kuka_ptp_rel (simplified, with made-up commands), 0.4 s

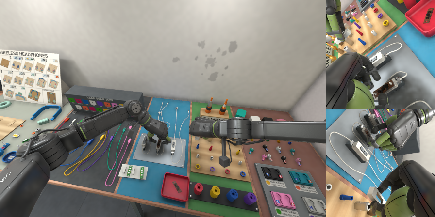R joints 97 54 -119 119 -141 31 -166, 497 -158 89, 48 -16 -87, 33 94 1, 6, tips 16 31 124, 16 60 125, 7 45 62, -10 43 56, -22 41 50. L joints 64 23 -75 74 99 -65 -61, 497 12 26, 0 -3 -100, 20 98 -3, 14, tips 17 -27 106, 17 -67 108, 6 -43 74, -10 -40 66, -21 -39 59. Torso joints 431. Base. Camera 120 -2 586, 74 -1 -67, -1 -100 0

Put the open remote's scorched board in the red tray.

R: GRIP(0.0)
L: PTP_REL {A1 -0.58, A2 -0.16, A3 0.29, A4 -0.68, A5 0.26, A6 0.22, A7 -0.97}
L: GRIP(6.3)
L: SET_thumb({thumb_x 1.1, thumb_y -5.6, thumb_z -0.7})
L: SET_index({index_x 0.3, index_y 6.1, index_z 0.0})
